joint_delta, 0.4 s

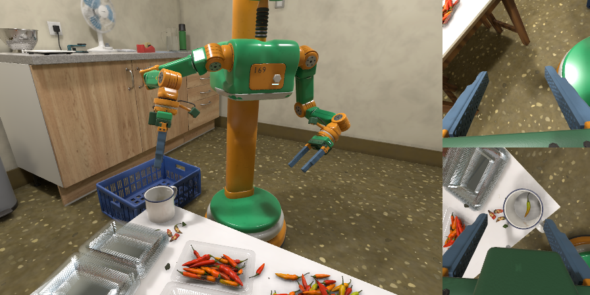R joints -43 66 41 125 57 -86 115, 288 -396 177, 25 -22 -94, -96 9 -28, 80. L joints -18 15 9 109 69 -87 76, 262 84 86, 14 -77 -62, -96 5 -28, 80. Torso joints 525. Camera 929 -399 479, -89 26 -39, 27 96 1

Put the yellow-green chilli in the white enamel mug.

done
